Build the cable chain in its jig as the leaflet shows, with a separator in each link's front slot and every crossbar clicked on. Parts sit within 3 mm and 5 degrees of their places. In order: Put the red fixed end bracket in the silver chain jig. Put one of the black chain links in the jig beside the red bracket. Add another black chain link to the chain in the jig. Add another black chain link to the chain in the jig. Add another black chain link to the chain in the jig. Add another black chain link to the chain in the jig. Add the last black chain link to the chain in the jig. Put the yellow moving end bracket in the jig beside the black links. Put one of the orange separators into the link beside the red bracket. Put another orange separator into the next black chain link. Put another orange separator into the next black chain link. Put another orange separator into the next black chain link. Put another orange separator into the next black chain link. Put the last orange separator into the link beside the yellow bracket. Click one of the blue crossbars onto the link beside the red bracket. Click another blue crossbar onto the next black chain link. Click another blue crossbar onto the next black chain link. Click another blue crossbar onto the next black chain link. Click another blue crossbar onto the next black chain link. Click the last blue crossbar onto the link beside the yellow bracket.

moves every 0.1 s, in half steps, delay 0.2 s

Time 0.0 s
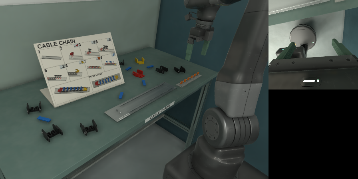C531 R576583462500600500576500565110e577491376

hold
R498500499 B503498500
B510491500
R499500502 B521482500
B531473500
B539467500
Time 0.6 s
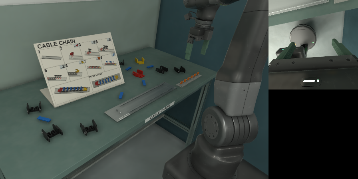C531 R576583467500600500576500565110e577491382

B544462500
B547460500
B547460500
B545462500
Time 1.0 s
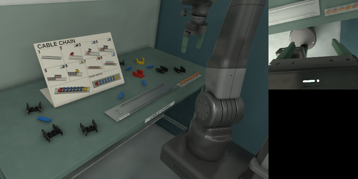C531 R576583495500600500576500565110e577491406

B541465500
B534471500
B525479500
B514488500
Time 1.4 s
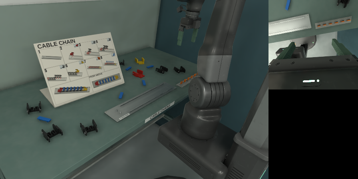C531 R576584515500600500576500565110e577491429

hold
hold
hold
hold
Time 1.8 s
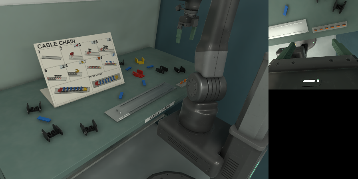C531 R576583519500600500576500565110e577491433

hold
hold
hold
R492506501500500500466
R482518506500498500500
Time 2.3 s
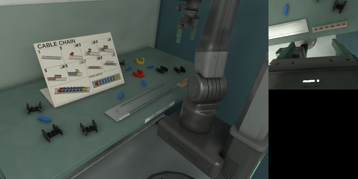C531 R576583519500600500576500565110e577491433

R467534511
R452550517500496500500
R434562523500494500500
R423570527500494500500
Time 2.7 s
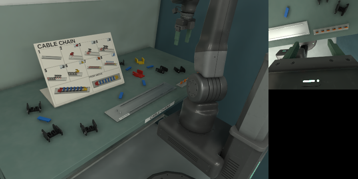C531 R569590522500600500575500566076e575492439

R419574528500494500500
R419574528502494501500
R419574528502492501500
R419574528502492501500
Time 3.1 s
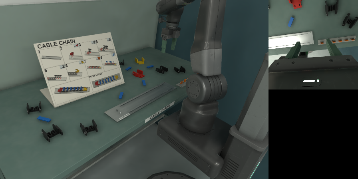C531 R552606528501600500572500570076e566496453

R417574530502494501500
R420572530502494501500
R422572528502494501500
R428568526502494501500
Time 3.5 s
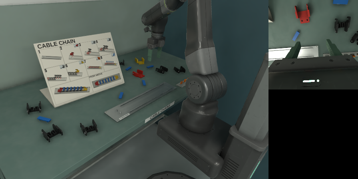C531 R533624535501600500567500574076e554503467

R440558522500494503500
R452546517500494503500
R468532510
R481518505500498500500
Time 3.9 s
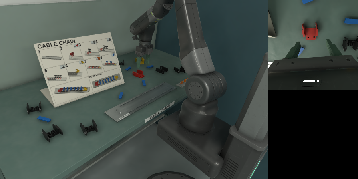C531 R521635539500600500565500576076e544512476

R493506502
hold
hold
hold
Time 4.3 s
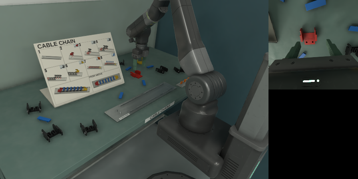C531 R519638540500600499564500577076e541514478

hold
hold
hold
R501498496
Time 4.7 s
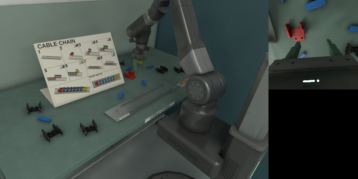C531 R519638540500600499564500577076e541514478

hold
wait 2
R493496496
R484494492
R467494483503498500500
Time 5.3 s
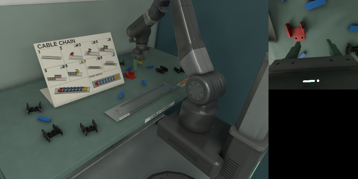C531 R519637540500600499564500577076e541514478

R456496478503496500500
R451500477500496500500
R454504480500496500500
R469504484500496500500
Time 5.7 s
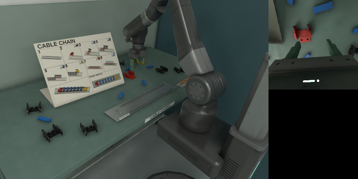C531 R511637536500600501562499578076e537514475

R481502489
hold
hold
R501500498
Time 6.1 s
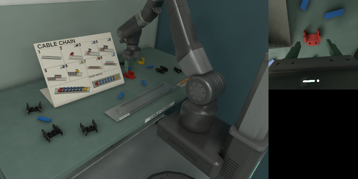C531 R505638534500600500561499579076e535515474

hold
R501500498
R501504498
R501512498
R501520498
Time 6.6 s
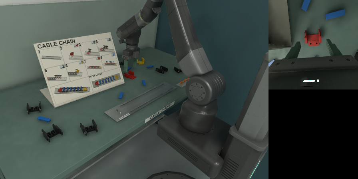C531 R505638534500600500561499579076e534515474

R501526498
R501530498
R501532498
R501526498
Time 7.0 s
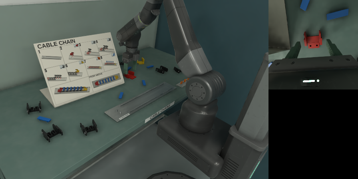C531 R505644534500600500561500579076e532518476

R501516498
R501508498
hold
R501498498
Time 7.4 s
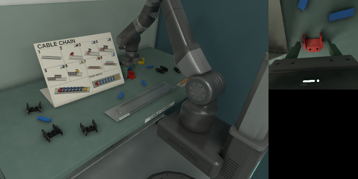C531 R505648534500600500561500579076e531520478

R501496498500500500460
R501498498500500500460
R501498498500500500460
hold
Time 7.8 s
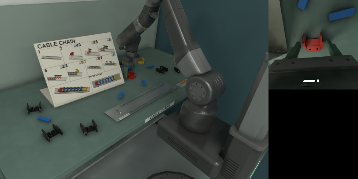C531 R505648534500600500561500579076e531520478

R501498498502500501460
R501500498502500501460
R501500498500500500490
R500500500500500500490
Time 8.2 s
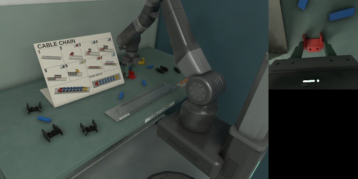C531 R505648534500600501561499579056e531520478

R500500500500500500490
hold
hold
hold
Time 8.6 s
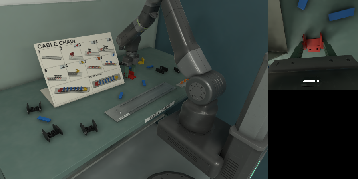C531 R505648534500600500561500579056e531520478

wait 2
R501490498
R500478497
R502460494500502500500
R507446488500506500500
R516440472500514500500
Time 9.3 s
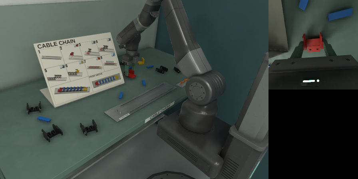C531 R505644533500600500561500579056e533517476

R523444451500524500500
R532456425500536500500
R537468406499548502500
R536482392499554502500
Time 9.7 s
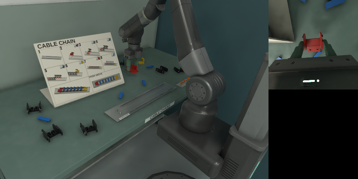C531 R510633524500600501574499567056e540508466

R531492385498556499500
R522498380498558499500
R511500378500558500500
R501500378499558502500
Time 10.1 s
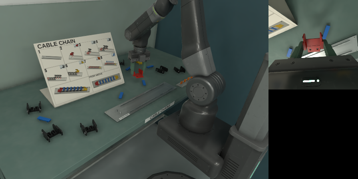C531 R516630500500600501595500531056e547499451

R489500379499558502500
R478498383499558502500
R469500385497558500500
R459502387497558500500
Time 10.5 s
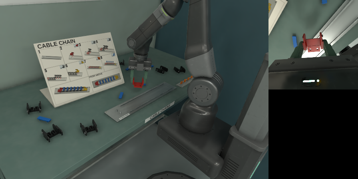C531 R514630474500600501599500489056e551495437

R449506392499556502500
R449514405499554502500
R452524423499550502500
R461532444499540502500
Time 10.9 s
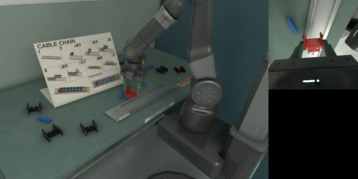C531 R505632452500600501586500450056e548495427

R470536462499528502500
R481532479499516502500
R492526491
R500516497
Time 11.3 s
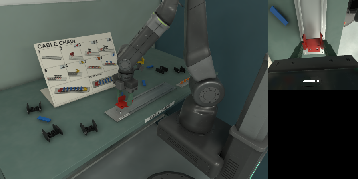C531 R499639442500600501573501432056e538499424

R502510501
R502504501
hold
hold
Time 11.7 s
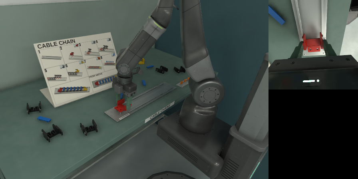C531 R498642442500600500573501431056e535500424

hold
R502500501500502500500
hold
R500500500
R499500502
R499504502
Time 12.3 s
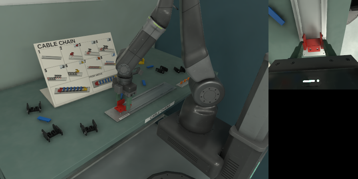C531 R498642442500600501572500431056e534500424

R500506500
R500508500
R503508500
R503510500
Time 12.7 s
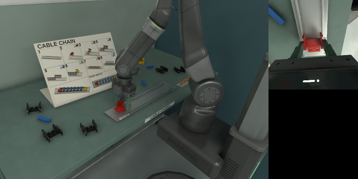C531 R498643442500600501572501431056e533501424

R502510501
R500510500
R500508500
R501508498
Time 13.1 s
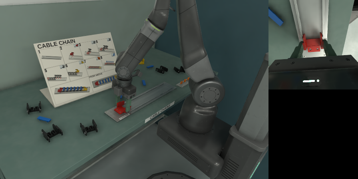C531 R498645442500600501572500431056e530502424

hold
R500502500
hold
hold
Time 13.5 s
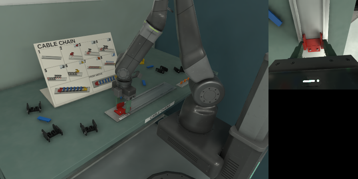C531 R498646442500600500572500431056e529503424

R500500500
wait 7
R500500500500500500520
hold
hold
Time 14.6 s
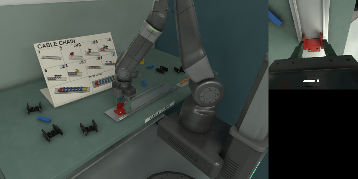C531 R498646442500600500572500431056e529503424

hold
R503498500
hold
hold
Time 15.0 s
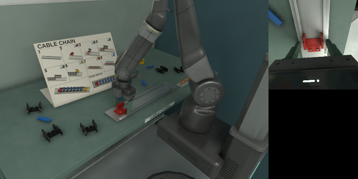C531 R498647442500600500572500431076e529503424

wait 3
R503500503
hold
hold
R502498501
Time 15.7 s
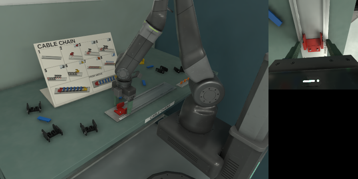C531 R498647442500600500572500431076e529503424

R502492501
R500482500
R498464496500496500500
R492450491500490500500
R479450475499474502500
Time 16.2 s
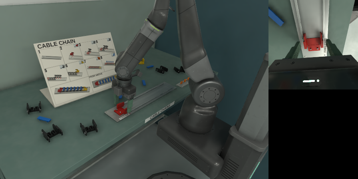C531 R497641442500600500574500432076e533501424

R461460457500456500500
R439478433500434500500
R422492416500414500500
R415504408500404500500
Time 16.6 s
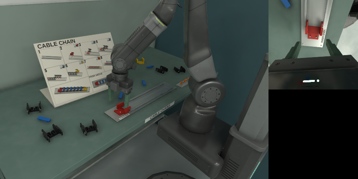C531 R490634433500600500591501458076e539498419

R417510409498402499500
R429514422498412499500
R445516441499426502500
R464512462499448502500
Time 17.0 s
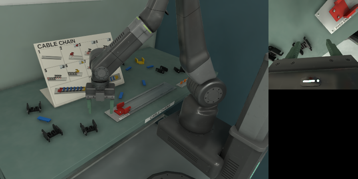C531 R472636414501600501597499525076e528504410

R480508478499470502500
R491502489499486502500
R498500496
hold
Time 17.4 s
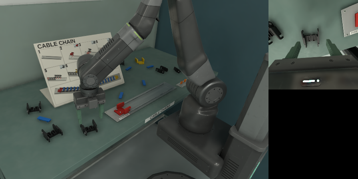C531 R467638408500600500586500550076e524507407

hold
R500506500
R497512500
R496520499
R496526499
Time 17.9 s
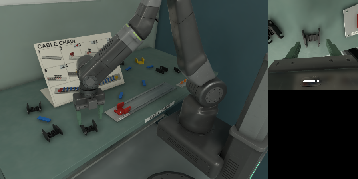C531 R466639408500600500586500551076e523507406

R498532499
R502532501
R502524501
R502516501
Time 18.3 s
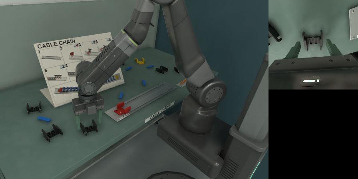C531 R465646408500600500586500551076e518511405

R502508501
hold
hold
R503498500500500500460
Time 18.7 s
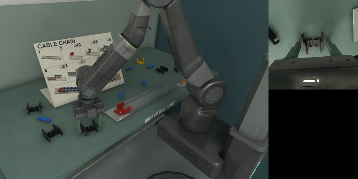C531 R465648408499600500586500550076e516512405

R503498500500500500460
R502498501500500500460
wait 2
R503500500500500500460
R503500500500500500490
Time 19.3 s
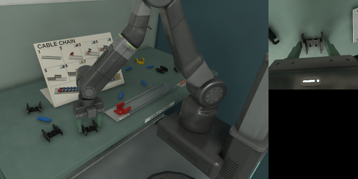C531 R465648408500600500586500550056e517512405

R503500500500500500490
R502500501500500500490
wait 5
R502490501
R502478501
R503460503500498500500
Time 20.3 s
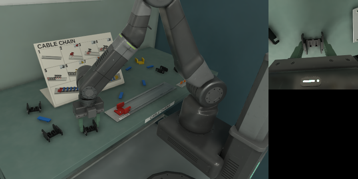C531 R466648408500600500586500550056e517512405

R508446506500492500500
R520442520500478500500
R533446533500462500500
R547460550497442500500
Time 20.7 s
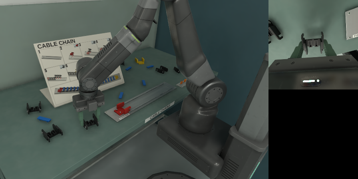C531 R468636411499600500580500560056e525506408

R559474563497426500500
R567486572499416502500
R572494576499412502500
R572498576498410499500
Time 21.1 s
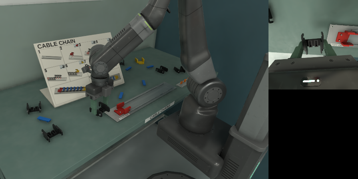C531 R479631422499600498544502590056e536500415

R573500574498410499500
R573500574498410499500
R570500572498412499500
R559504563500418500500
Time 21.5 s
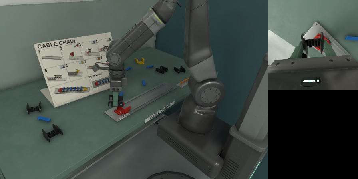C531 R496631440501600496471505596056e543497423

R549510551500430500500
R534516537501448498500
R522522524501464498500
R512524510500480500500
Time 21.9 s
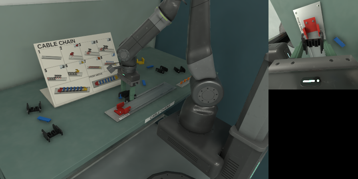C531 R504633450503600496434505575056e545496428

R505522504
R502516501
R502510501
hold
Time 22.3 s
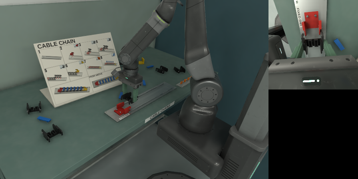C531 R506638451504600496428505569056e540498430

hold
hold
R501502498
R501506498500502500500
R501508498
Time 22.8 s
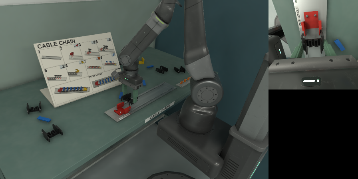C531 R506639451504600496428505569056e539498430

R503506497
R505502497
R504502498
R501504498
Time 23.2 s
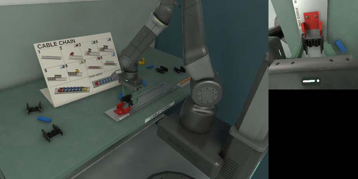C531 R506640450504600496428505570056e538499430

R500508500
R502510501
R502512501
R502512501
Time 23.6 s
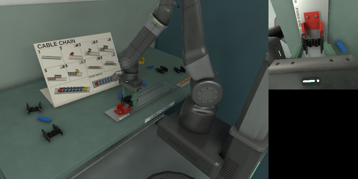C531 R506642450504600496428505570056e536500430

R500510500
R501508498
R503506500
R502504501
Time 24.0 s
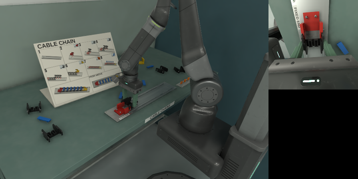C531 R506644450504600496428505570056e533501431

R500504503
R497502503
R499502502503500503500
R502504501505500504500
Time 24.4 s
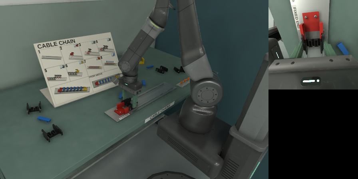C531 R506645451504600496428505569056e532502431

R503508500506500505500
R501508498505500504500
hold
R503502500
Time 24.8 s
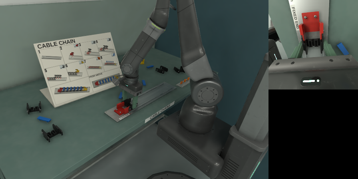C531 R506647451500600500428500569056e532502430

hold
R503502500500500500500
hold
hold
R502500501500500500500
